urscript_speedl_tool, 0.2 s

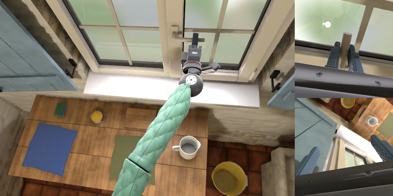R 468 558 343, 0 100 0, -80 0 -60, 110. L 99 761 591, 15 -1 99, -4 100 2, 17. Camera 2428, -11 91 41, 99 12 0

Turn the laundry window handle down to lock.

speedl(in_tool([0.006, -0.001, -0.001, 0.00, 0.00, 0.00]), a=5) # right
rq_move(0) # right
speedl(in_tool([-0.009, 0.072, -0.002, 0.00, 0.00, 0.69]), a=5) # left
rq_move(255) # left
